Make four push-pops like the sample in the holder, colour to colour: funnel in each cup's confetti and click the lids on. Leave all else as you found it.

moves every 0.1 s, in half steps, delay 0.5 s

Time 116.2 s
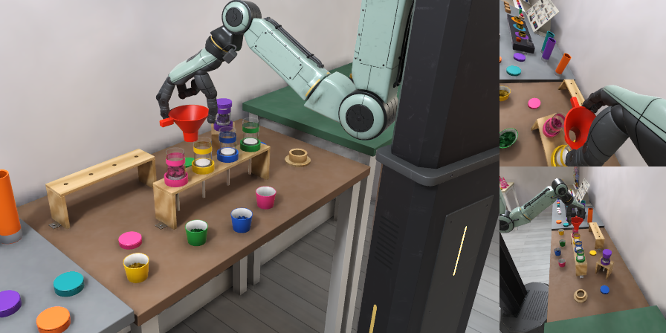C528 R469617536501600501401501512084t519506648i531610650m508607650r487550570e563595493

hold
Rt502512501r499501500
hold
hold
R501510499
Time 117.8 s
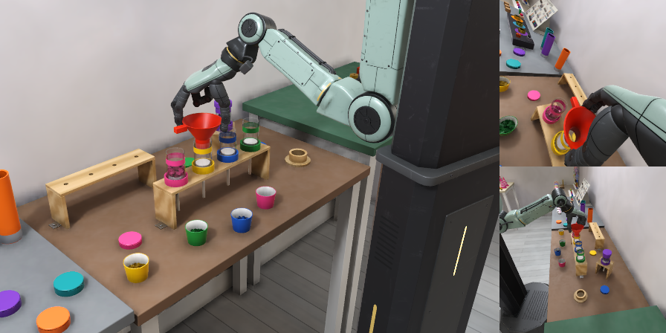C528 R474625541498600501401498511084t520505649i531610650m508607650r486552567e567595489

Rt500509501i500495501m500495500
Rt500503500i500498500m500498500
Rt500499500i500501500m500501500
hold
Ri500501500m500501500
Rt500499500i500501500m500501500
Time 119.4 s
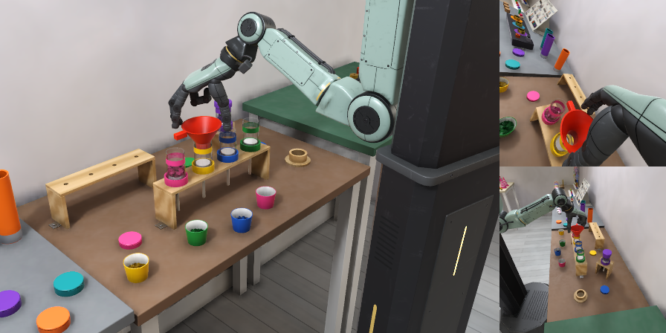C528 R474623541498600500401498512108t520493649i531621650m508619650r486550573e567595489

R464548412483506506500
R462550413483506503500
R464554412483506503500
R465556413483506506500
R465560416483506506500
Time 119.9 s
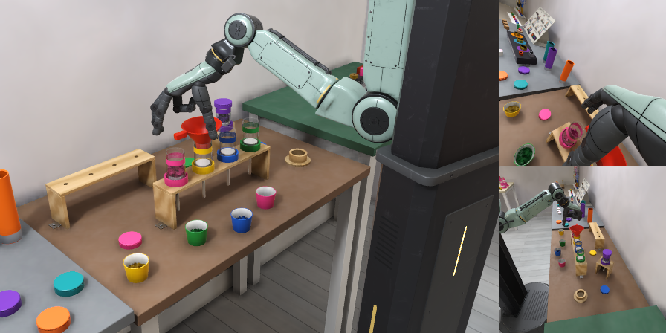C528 R465622520497599488401499517113t520490649i531622650m508622650r487548580e569595489

R467562418482506504500
R467562421484506504500
R471560428484506504500
R478550446487504504500
R488536467491504503500
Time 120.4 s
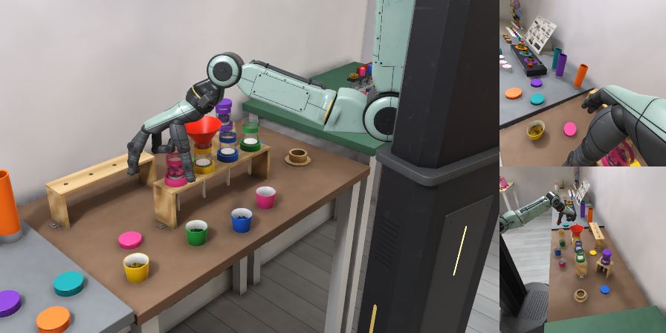C528 R454636495493596474403499523113t520490649i531622650m508622650r487548580e572595491

R494520486
hold
hold
hold
hold
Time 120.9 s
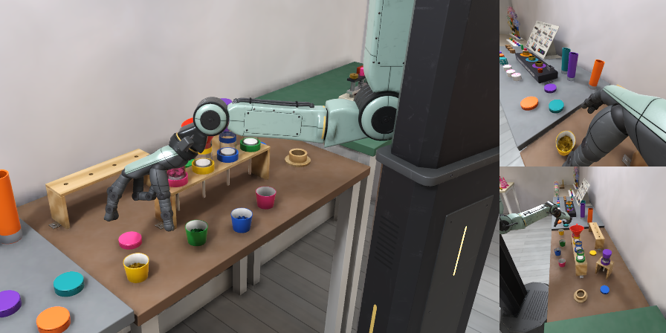C528 R446652474489591461404500528113t520490649i531622650m508622650r487548580e568595493

R499528499t500504500i500496500m500497500
R499556496t500507500i500492500m500493500
R499562493t500510500i500490500m500490500
R497556491t500510500i500490500m500490500
R497546489t499510500i500490500m500490500
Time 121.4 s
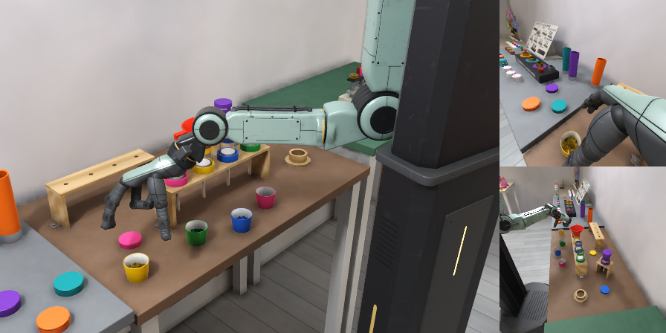C528 R445654472488591460404500529113t520490649i531622650m508622650r487548580e568595493

R496538487t499511500i500490500m500489500
R497530489t500511500i500490500m500489500
R497522491t500510500i500489500m500489500
R499512496t500509500i500489500m500489500
Rt500509500i500489500m500489500
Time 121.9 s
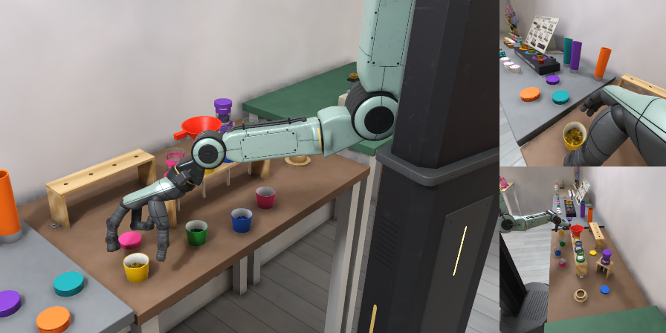C528 R444669470488591459404500529088t520503649i531609650m508610650r487548580e565595493

Rt500509500i500489500m500489500
Rt500509500i500495500m500495500
Rt500499500i500499500m500499500
Rt501502499i499499499m500498499r500500499
Rt501506498i499496499m500496498r500500497
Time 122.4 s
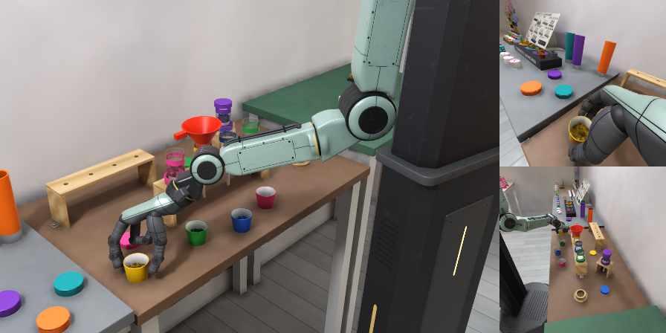C528 R444675468488591460404500529055t519518649i531592650m508593650r487548580e561595492

R500496500t501510498i499496499m500495498r500500496
R500478500r500500496
R500458500t500510499i500495499m500495499r500500497
R500432500r500500497
R503410503r500501497
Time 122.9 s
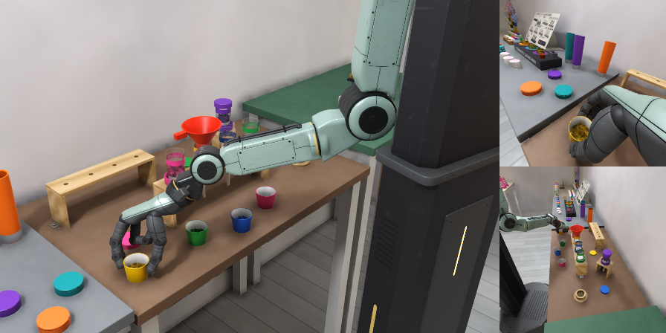C528 R444675468488591460404500529046t520522649i531586650m508587650r487548579e561595492

R507402518506500497500r500501497
R514406537510500496500r500501497
R519414554510500496500
R524422567511498497500r500501497
R528430574513498496500
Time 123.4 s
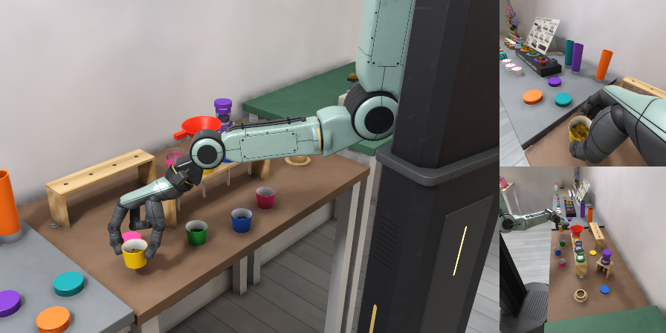C528 R444663468488591460404500529044t519523648i531585649m508586650r487548573e564595493

R531436577511500494500
R531440579511500494500r500502499
R531442582513500496500
R531444585513500496500
R532448586511500494500
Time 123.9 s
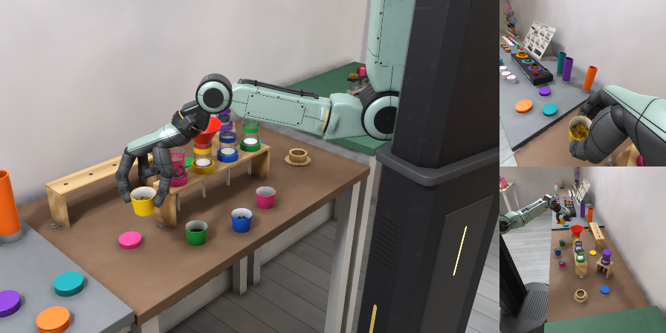C528 R449638482490594468404499529044t519523648i531585649m508586650r487550569e570595492

R530452588511500494500
R532454589513500496500
R533458591513500496500
R535462592514500494500
R535466595514500494500
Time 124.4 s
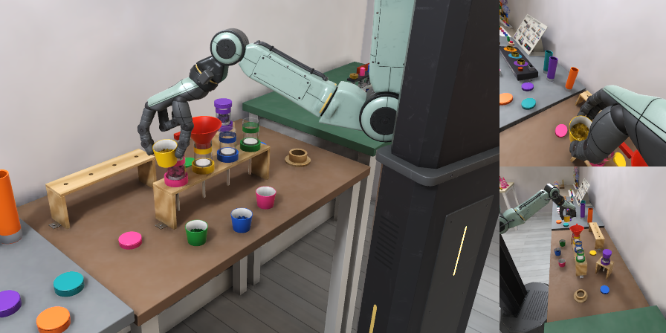C528 R458622505493597478404500529044t519523648i531585649m508586650r487552567e571595490

R536474596511500494500
R535488595511500494500
R530502588513500496500
R522518560510500496500
R511528531506500497500
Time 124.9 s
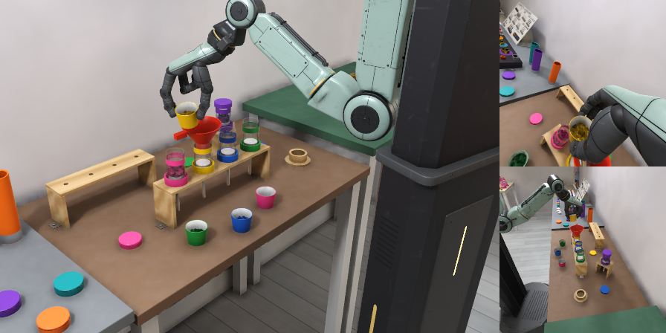C528 R467610530496599490404499529044t519523648i531585649m508586650r487552567e565595491

R503520511504500499500
hold
R500500500
hold
hold
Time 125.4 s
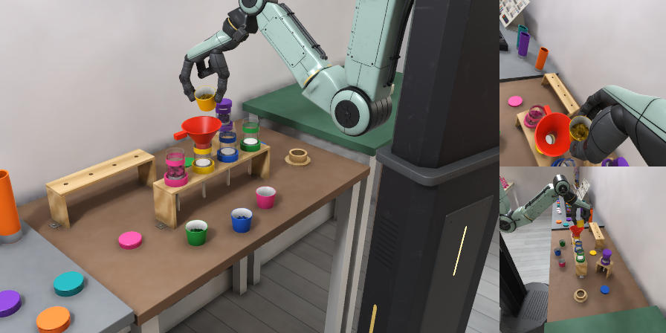C528 R475610551500600498404500529044t519523648i531585649m508586650r487552567e559595496

hold
hold
R500500497509500497500
R500502497517500494500
R500504497521500493500
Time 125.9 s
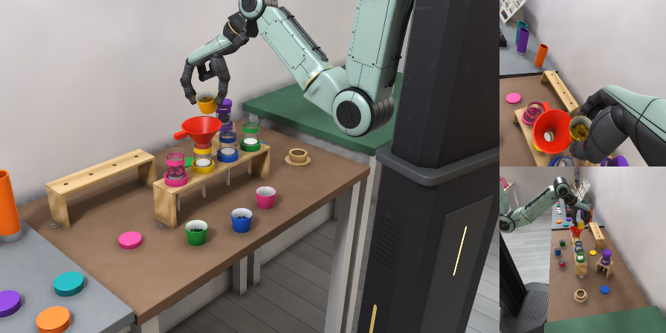C528 R476612552500600500404500529044t519523648i531585649m508586650r487552567e560595495

R500504497523500492500
R499504496528500492500
R499508493533500490500
R500506492534500489500
R499504490534500489500
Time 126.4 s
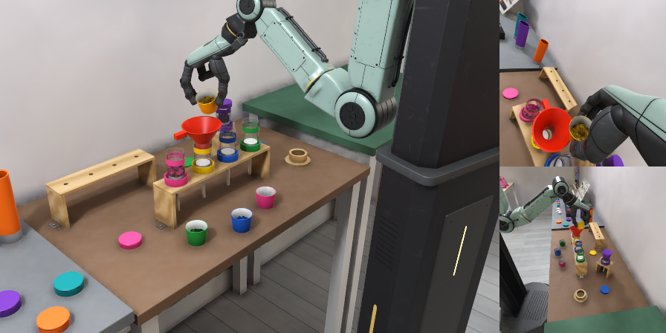C528 R476612552503600508404500529044t519523648i531585649m508586650r487552567e561595494

R497506489534500492500
R496508490534500492500
R497506491534500489500
R497506489534498489500
R497508489533498490500
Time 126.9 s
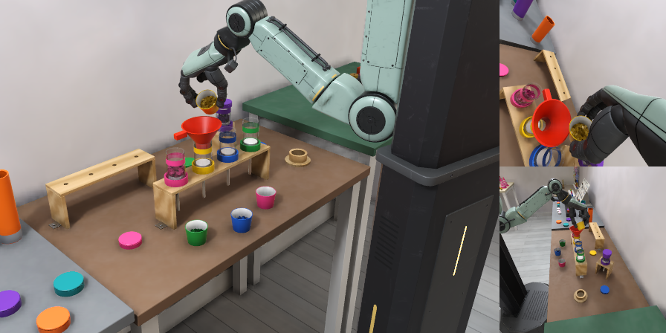C528 R476614552512592537404501530044t519523648i531585649m508586650r487552567e567595490

R497508489533500490500
R497508489534500489500
R496508490534500489500
R496508490533500490500
R497508489533500490500
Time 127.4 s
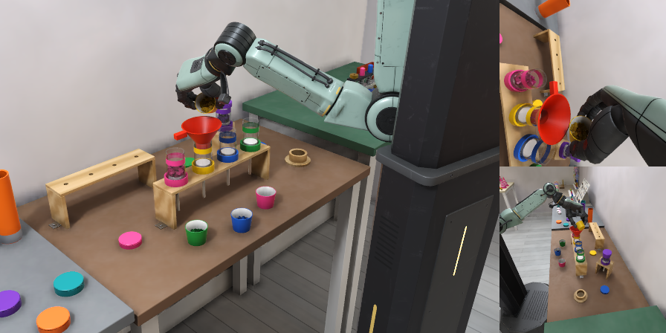C528 R475615550520574564404500529044t519523648i531585649m508586650r487552567e573595490

R497506489534500489500
R496506490534500489500
R497508491533500490500
R497508491533500490500
R499506490534500489500
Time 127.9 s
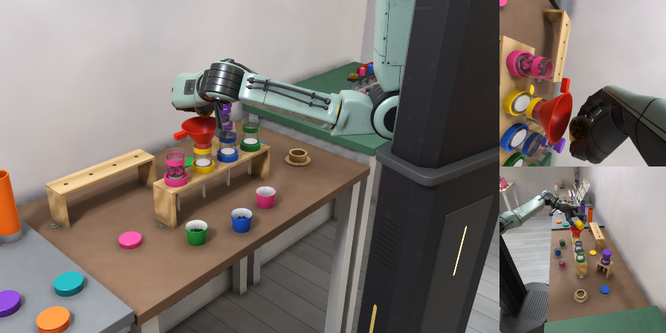C528 R475616548526547584404500530044t519523648i531585649m508586650r487552567e575595492

R499506490534500489500
R497506491531500489500
R497506491528500492500
R497506494524500493500
R499504496518500493500
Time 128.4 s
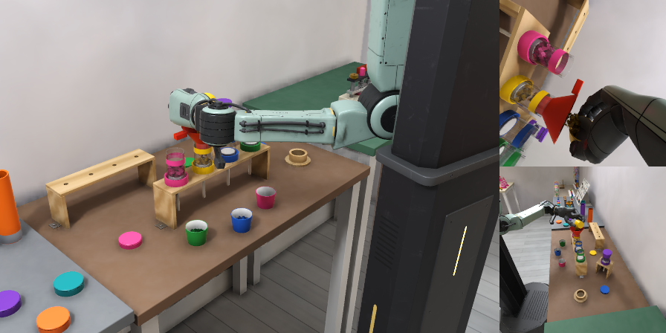C528 R474616545529514595404500530044t519523648i531585649m508586650r487552567e572595494

R500502497510500496500
hold
hold
hold
hold
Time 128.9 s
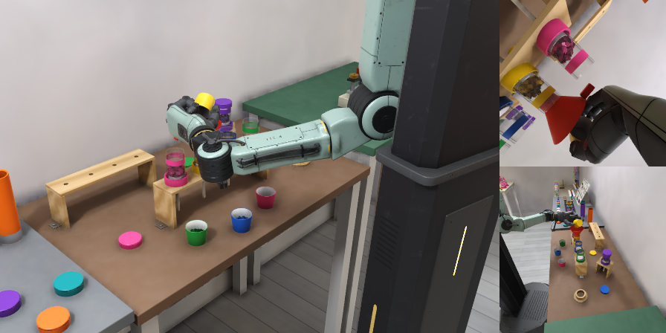C528 R473616543529485594404500529044t519523648i531585649m508586650r487552567e567595493

hold
hold
R500498503491500503500
R503496506483500506500
R504494507474500508500
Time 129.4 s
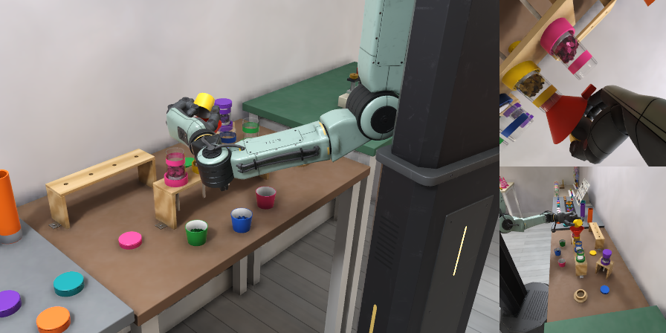C528 R473616543529482594404500529044t519523648i531585649m508586650r487552567e566595493

R503494509470500510500
R503494509469500511500
R501490507467500510500
R499478499469500508500
R494468486470500510500
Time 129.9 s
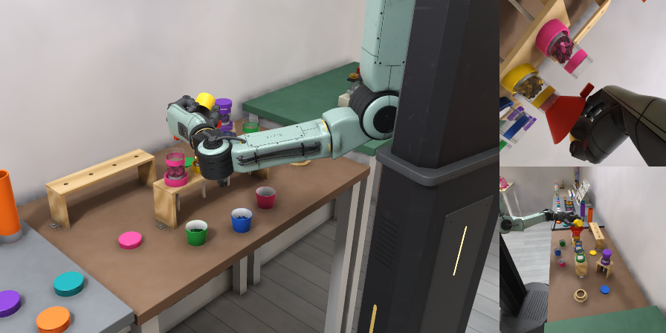C528 R474616544529492595404500529044t519523648i531585649m508586650r487552567e567595493

R485470462469500511500
R475474438467500510500
R469484426467500510500
R469496426466500511500
R469504426465502510500
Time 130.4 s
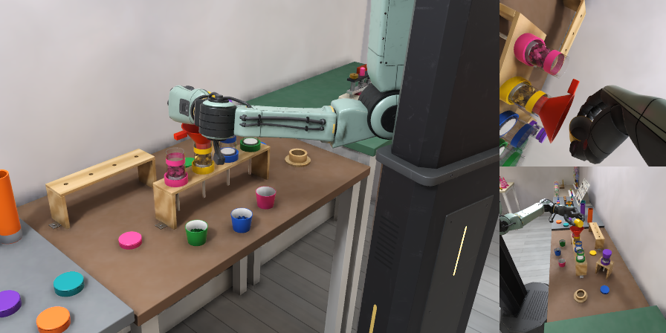C528 R474614544529524593404500529044t519523648i531585649m508586650r487552567e572595494

R471510428465502510500
R472516429466500511500
R474520431466500511500
R474524431465500510500
R474528433465500510500
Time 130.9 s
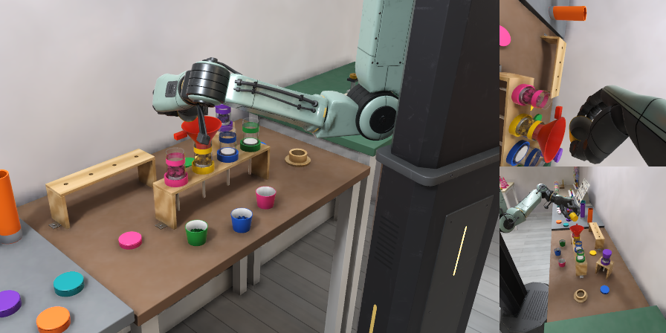C528 R466611526524555580404500529044t519523648i531585649m508586650r487552567e565595493

R474532436465500510500
R475536438463500511500
R475542440463500511500
R478546443465500512500
R479550448465500512500
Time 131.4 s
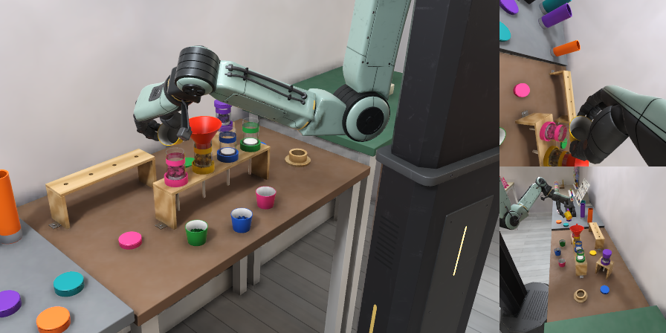C528 R458617505517580558404500529044t519523648i531585649m508586650r487552567e557595491

R479554450465500510500
R481560455465500510500
R485566459465500512500
R488572465465500512500
R487574470465500512500
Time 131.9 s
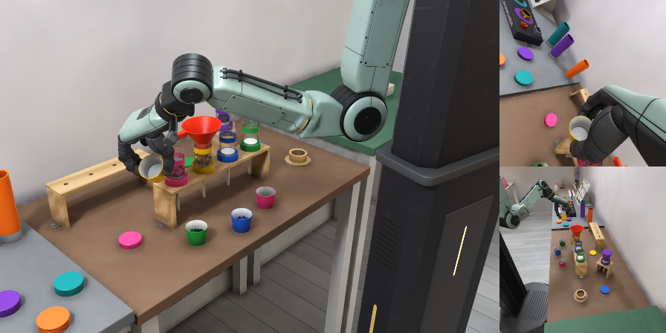C528 R452628488509595531404500529044t519523648i531585649m508586650r487552567e556595490

R490578479465502512500
R494582483465500512500
R496580490466500511500
R499576496470500510500
R501564501476502510500
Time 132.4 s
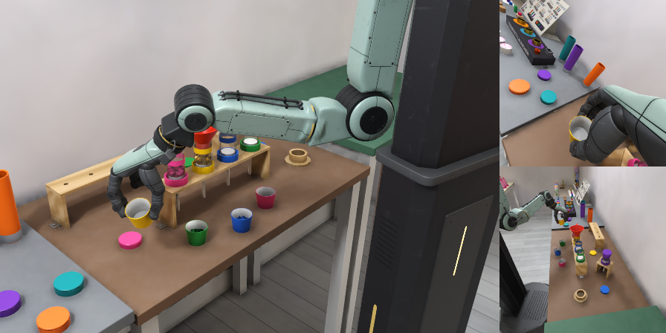C528 R446647473499600495404501528044t519523648i531585649m508586650r487552567e560595492

R501548504484502507500
R501536504493500504500
R501522504
R501512501
hold
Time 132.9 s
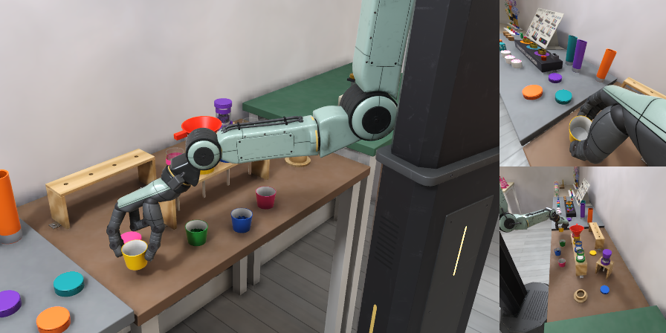C528 R444668468490593464404501528044t519523648i531585649m508586650r487552567e562595492

hold
hold
Rt500505499i500498500m500497499
Rt499500500i500499500m500499500
Rt500499500i500501500m500501500
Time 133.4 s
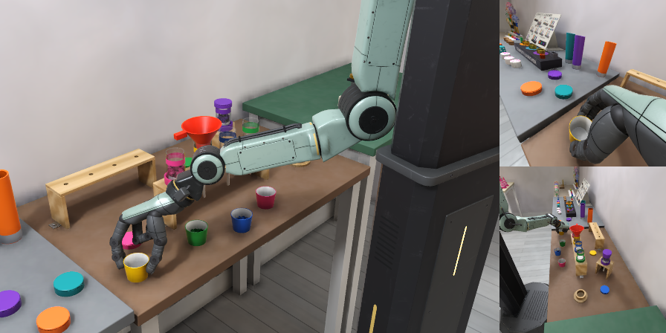C528 R444675468488591460404500529044t519523648i531585649m508586650r487552567e562595492

hold
Rt501500500i500502500m500502500
R500496500t500499500
R500478500t500495500i500505500m500505500r500500501
R503456503500502500500t500492500i500509500m500509500r500498505
R507432516504506496500t500490500i500512500m500511500r500499506
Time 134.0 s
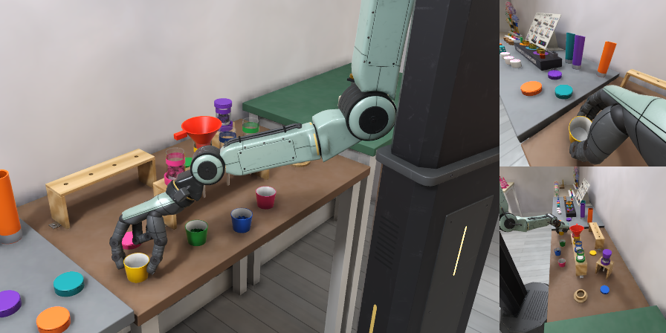C528 R444675468488591460404500529046t519521649i531586650m509587650r487552567e562595492

R514414531507510493500t500490500i500512500m500512500r500499506
R518408550510514493500t500490500i500512500m500511500r500499506
R524414561511514492500t500489500i500511500m500511500r500498505
R525420568513514490500t500489500i499511500m500511500r500498504
R528424571513516490500t500489500i499511500m500511500
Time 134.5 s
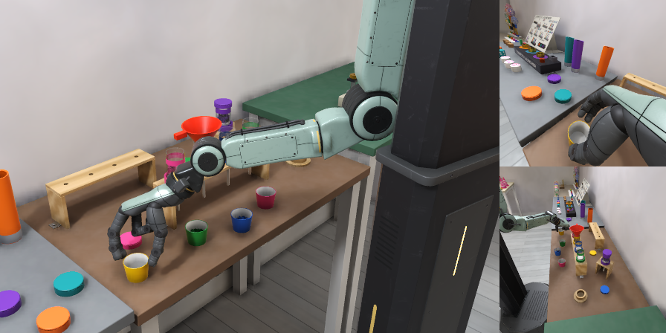C528 R444668469488591460405500530060t519515649i531594650m509595650r487551570e564595493

R526426575511516492500t500489500i499507501m500511500
R528430577510514490500t500494500i500507500r500500501
R531432579511514489500
R531434582513514490500
R531438585513514490500
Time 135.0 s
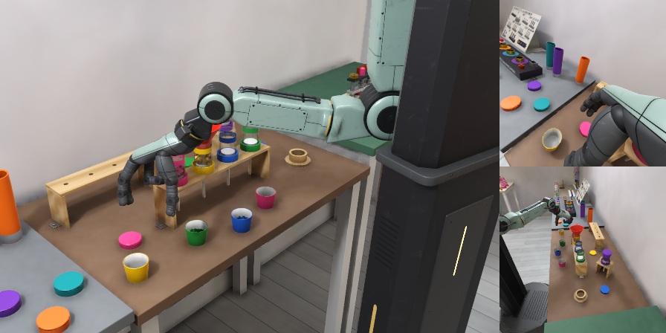C528 R450644485490595471410503543096t519498649i531613650m509613650r487548579e571595493

R531442585513514490500
R532446589513516490500
R535452592513516490500
R535464595513514490500
R535482595513514490500
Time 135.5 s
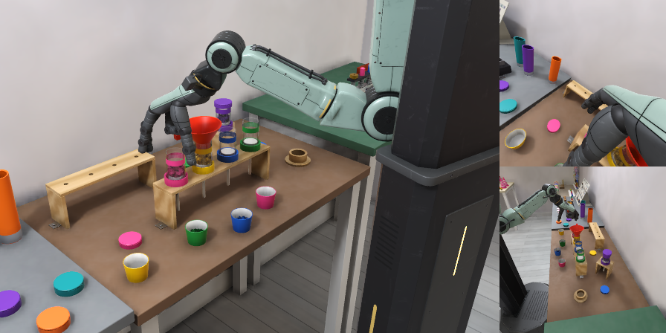C528 R459625507494598482417505555112t519490648i530622650m509622650r487548580e571595491

R528514577513514490500
R518544552510512490500
R511554526
R507550504504502499500
R504544496
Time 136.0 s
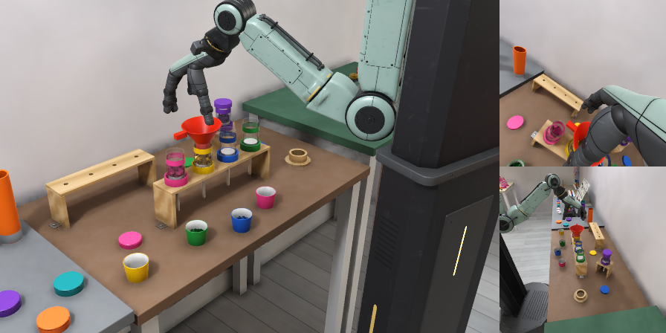C528 R468612532500600493426504567112t519491649i530622650m509622650r487548580e565595492

R504536496
R503520500
hold
R500500500
hold
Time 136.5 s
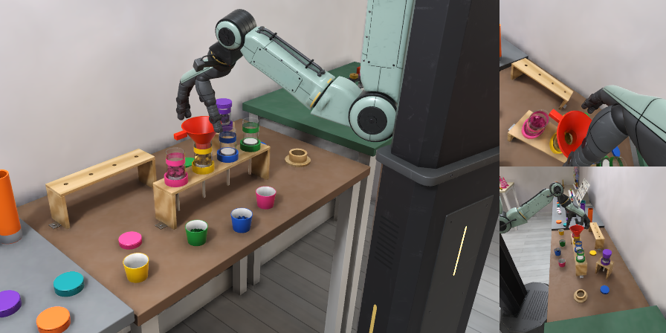C528 R473624542505600499431504573112t519491649i530622650m509622650r487548580e567595491

hold
R500500497507500499500t500502500i500498500m499499500
R500500494513500499500t500506500i500495500m499495500
R500500494510500499500t500508500i500492500m500492500
Rt500510500i500491500m500490500
Rt500510500i500490500m500489500
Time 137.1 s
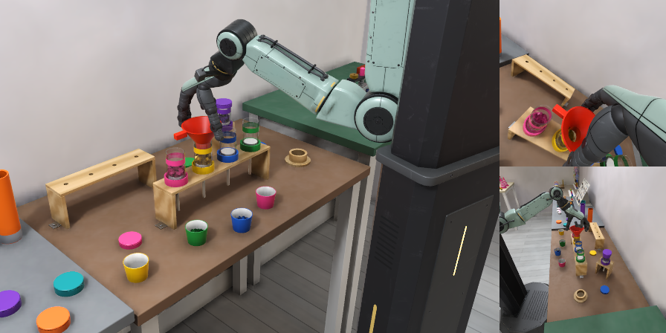C528 R473627541504600499431504573112t519491649i530622650m509622650r487548580e569595490

Rt500505500i500496500m500495500
Rt500498500i500502500m500495500
R500498500t501504501i500498501m500499500
R499488499t501510501i500495501m500497500r500501497
R499478499t501516500i500492500m500496499r500500496
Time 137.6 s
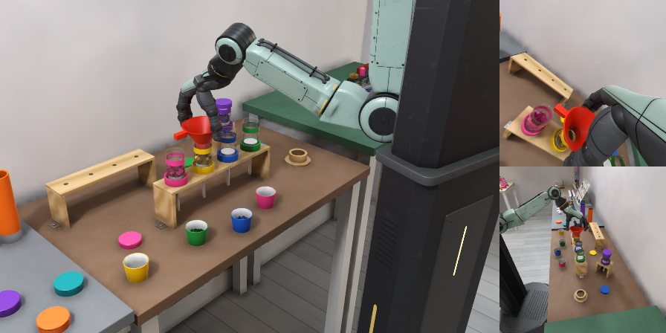C528 R473627541505600506431500573098t519498649i530615650m508616650r487548580e571595489

R499474499m500495499
R500472500t500513500r500500497
R504472507499504501500i499493501r500500497
R513476516499510501500r500500497
R529482533497520503500r500501497
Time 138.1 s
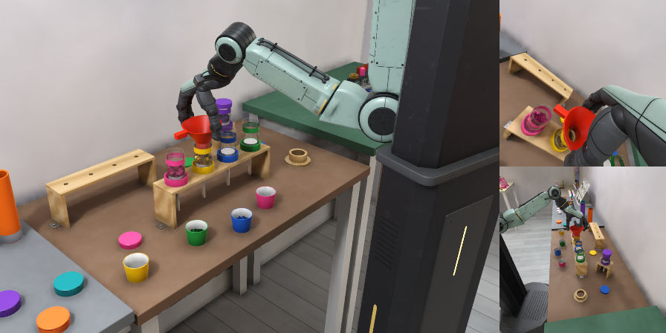C528 R473626541505600506431500573088t520502649i531611650m508608650r487548579e571595489

R543488550497528506500r500501497
R551494557497532506500
R551496557496532504500r500501497
R539502546497526503500
R525506531499518501500
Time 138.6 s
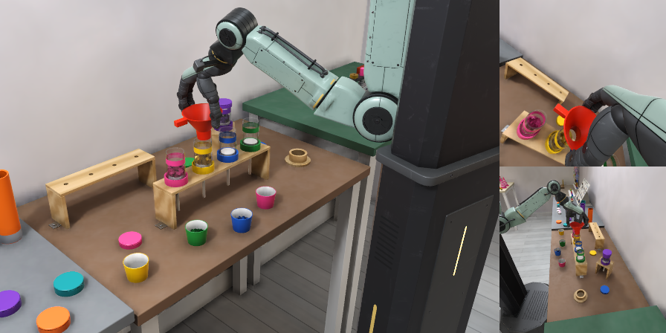C528 R474619542505600505434499575085t519505649i531611650m508608649r487548573e568595490

R513506516500510500500r500501498
R504502504
hold
hold
hold
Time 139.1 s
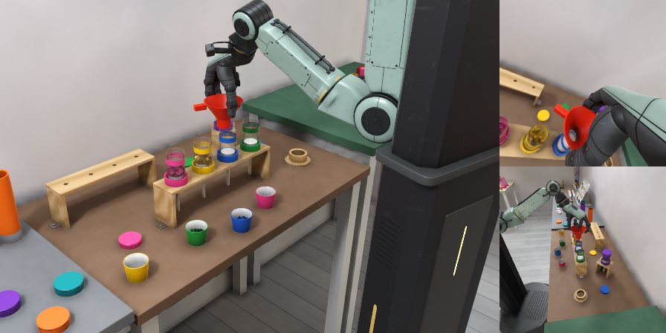C528 R486617556500600500457500590085t519505649i531611650m508608649r487550569e569595488

R500510500497500500500
R500520500496500501500
R500522500
R500522500
R500522500
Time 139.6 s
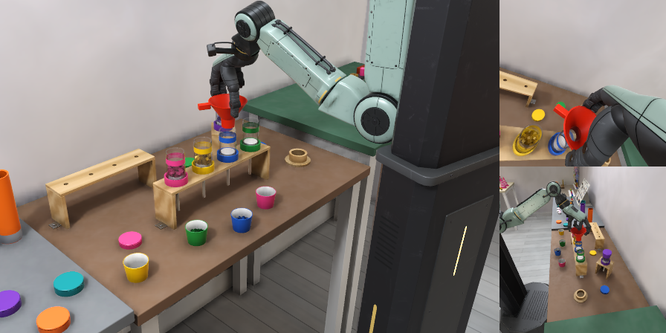C528 R488618558500600500461500592085t519505649i531611650m508608649r487551567e569595488

R500522500
R500520500
R501516499
R500510500
hold
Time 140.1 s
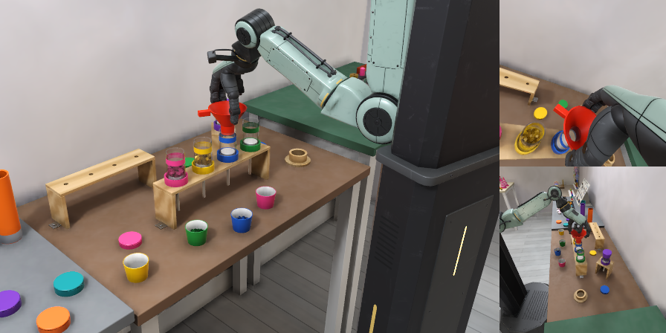C528 R488623558500600498461502592085t519505649i531611650m508608649r487551567e571595487

R500500500
hold
Rt500509500i499494500m500496500
Rt500503500i500498500m500499500
Rt500499500i500501500m500501500
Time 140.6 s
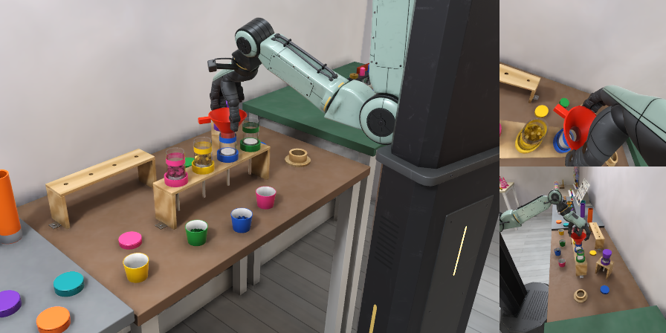C528 R488627558500600498461502592085t519505649i531611650m508608649r487551567e572595486

hold
Ri500501500m500501500
Rt501500500i500501500m500501500
Rt500498500i500503500m500503500
R500500503t500492500i500506500m500507500r500499504
R497498506t500489500i500509500m500510500r500497507
R499486504t501491500i500508500m500510500r500497508
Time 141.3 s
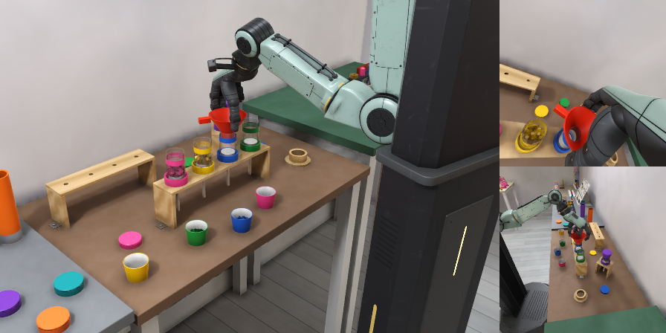C528 R488627558500600498461502592089t519503648i531612650m508609649r487551567e572595486

R499476501r500499507
R500472500i500499500r500500505
R501472499r500500504
R500484500r500500502
hold
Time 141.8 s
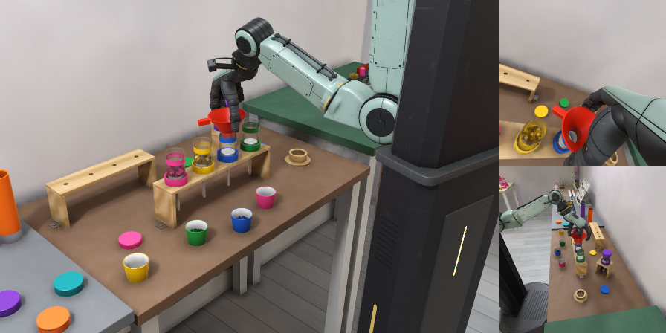C528 R488627558499600498461502592104t519495648i531620650m508616650r487550571e571595486

hold
R500500500
R500496497t500503500i500497500m500498500
R501482490499502499500t500507500i500493500m500494500
R504470479500506497500t500509500i500491500m500491500
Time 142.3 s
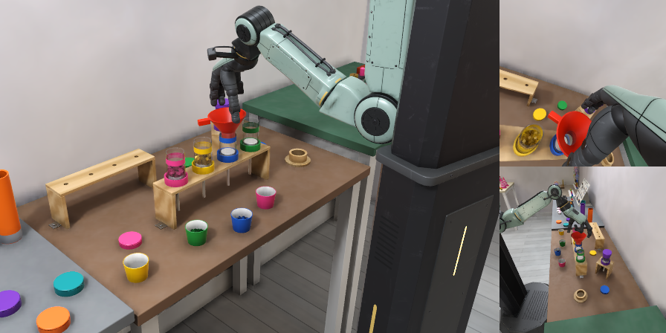C528 R488621558499600498461501592112t520490648i531622650m508622650r487548579e570595488

R510466451501512496500t499510500m500490500
R518472424501514496500t499505500i500494500m500494500
R522486414501514496500t500504500i500495500m500495500
R520500415501514496500t500505500m500498500
R518514418500512497500t500502500
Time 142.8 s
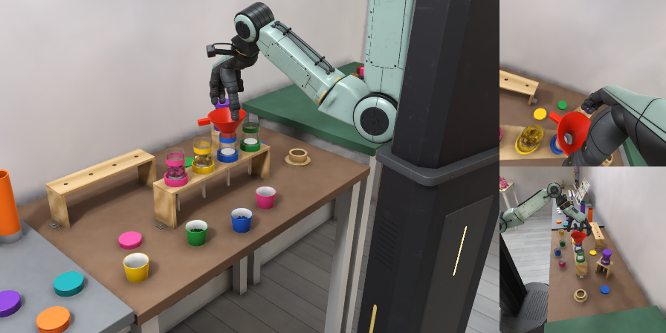C528 R488618557500600498462502593102t520496649i531616650m508618650r487548579e569595488

R518526421499512496500m500499500
R518538424499514496500
R515558427500516494500
R515576435499516493500
R510590456499516496500
